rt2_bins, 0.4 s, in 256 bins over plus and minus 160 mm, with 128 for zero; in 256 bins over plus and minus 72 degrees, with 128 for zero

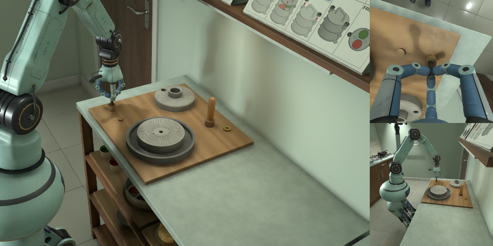R 393 205 923, -1 0 -100, 34 94 0, 8, tips 0 -12 132, 10 5 132, -11 5 132. Base. Camera -262 -1056 1803, 52 63 -57, 80 -60 6

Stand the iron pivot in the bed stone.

0 128 128 137 128 128 127 255 128 128 128 128 128 128 128 128 128 128 128 128
